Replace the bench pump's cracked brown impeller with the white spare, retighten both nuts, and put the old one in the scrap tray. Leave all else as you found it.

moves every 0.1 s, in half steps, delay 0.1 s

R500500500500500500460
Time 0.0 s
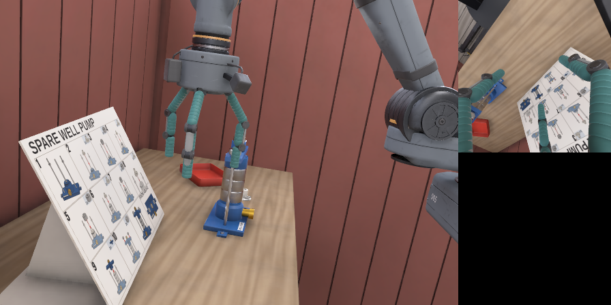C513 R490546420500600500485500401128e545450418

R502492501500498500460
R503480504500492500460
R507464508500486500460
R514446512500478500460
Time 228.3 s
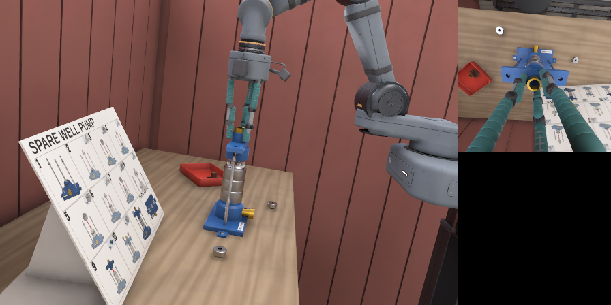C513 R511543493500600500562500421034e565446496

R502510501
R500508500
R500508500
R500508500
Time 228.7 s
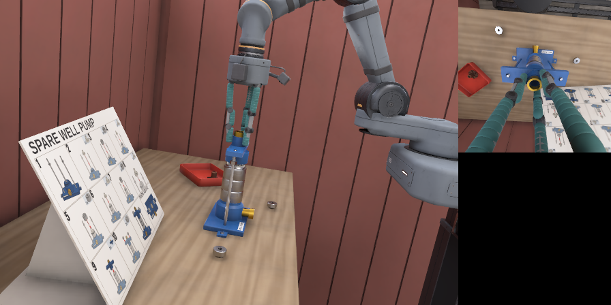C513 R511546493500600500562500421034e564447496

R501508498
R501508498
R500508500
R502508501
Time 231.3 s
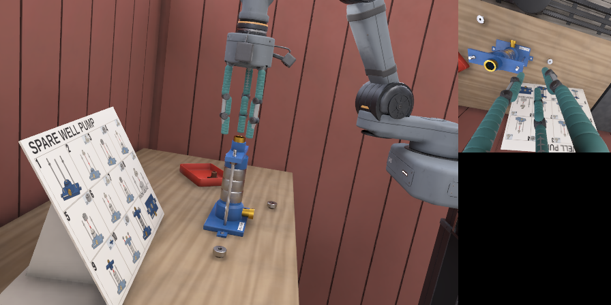C513 R508535459500600501577500436047e562448477

R493546418497482501500
R494570441497482501500
R497588467499484502500
R497598483499486502500
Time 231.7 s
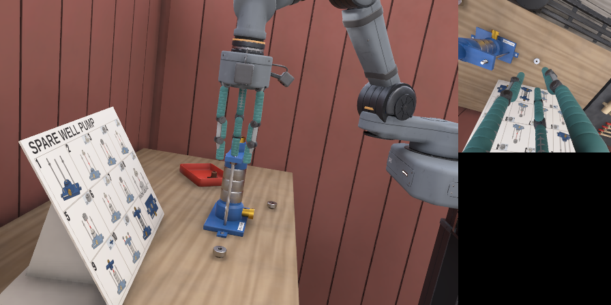C513 R506549445500600501584500446047e556454468

R498602495497486501500
R499600502497486501500
R500598504499486502500
R499590502499488502500
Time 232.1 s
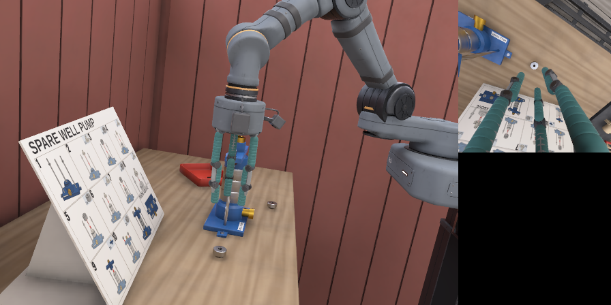C513 R506571444500600501590500456047e548462464

R499576502499490502500
R501556503499494502500
R501536503497496501500
R499516502
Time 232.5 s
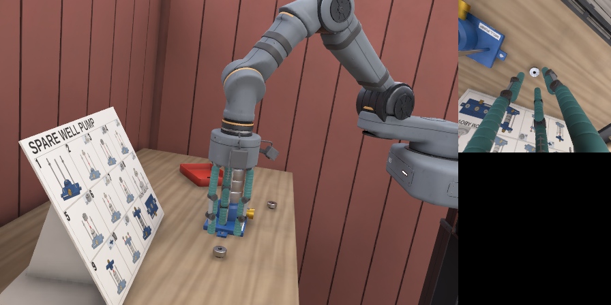C513 R506585444500600500592500461047e543468462

R500504500500500500500
R500498500
hold
R500504500
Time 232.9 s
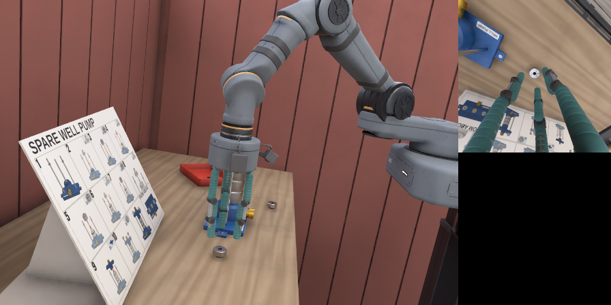C513 R506585444500600500592500461047e543469462

R500522500
R500542500
R498548499
R498544499
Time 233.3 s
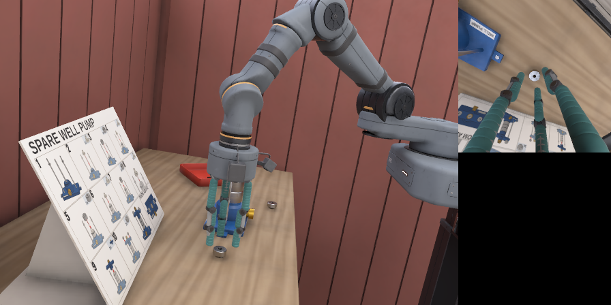C513 R506593444500600500592500461047e540473461

R500528500
R500514500
R500506500
hold
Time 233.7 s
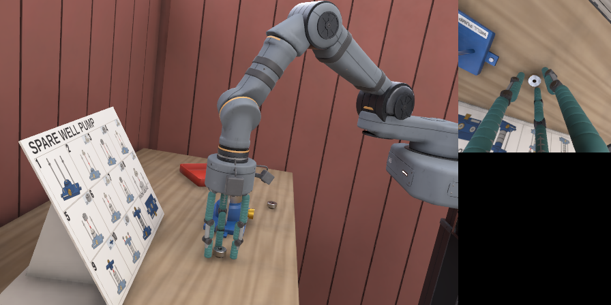C513 R506597444500600500592500461047e539476460

hold
R500498500500500500476
hold
hold
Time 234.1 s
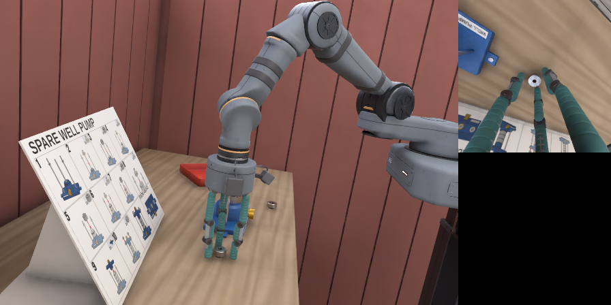C513 R506597444500600500592500461037e539476460

hold
hold
hold
hold
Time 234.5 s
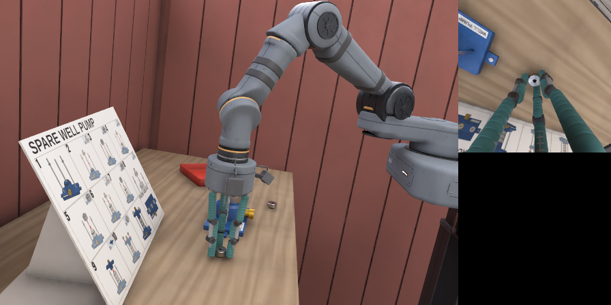C513 R506597444500600500592500461029e539476460

R500500500500500500494
hold
hold
hold
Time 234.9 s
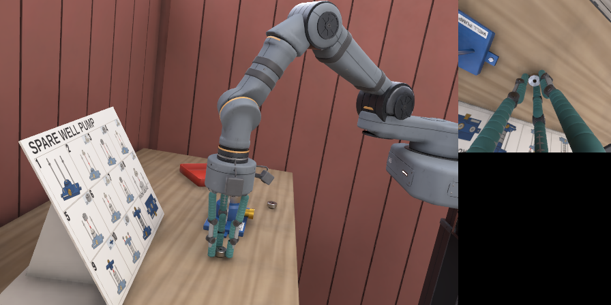C513 R506597444500600500592500461028e539476460

hold
R500486500500494500500
R500470500500488500500
R502448501500482500500
R502428501500476500500
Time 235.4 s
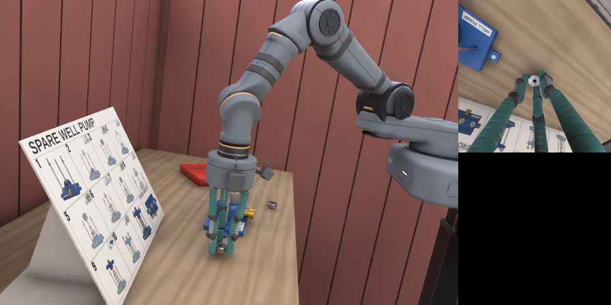C513 R506592444500600500594500467028e541472461

R500412500500468500500
R501406503501466498500
R500406504501466498500
R499408506501464498500
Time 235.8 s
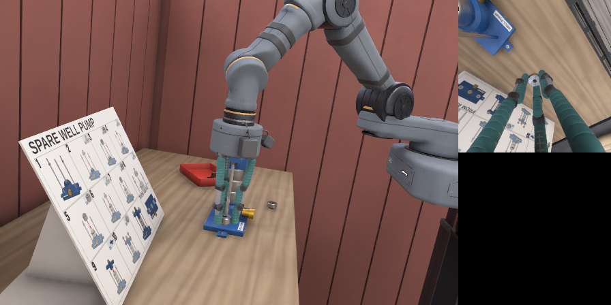C513 R506573444500600500600500490028e549461466

R500410509501464498500
R501414512501466498500
R500418518500464500500
R500424522500464500500
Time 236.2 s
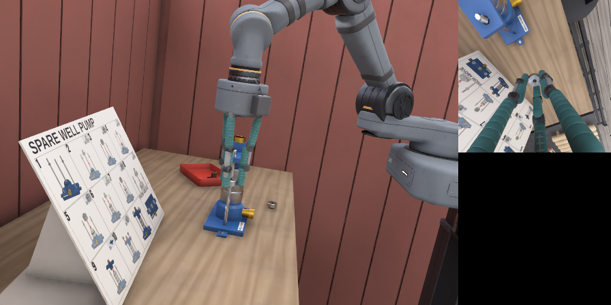C513 R506553446500600500598500518028e556454471

R502430528501466498500
R502436535501466498500
R501444541500464500500
R502452548500464500500
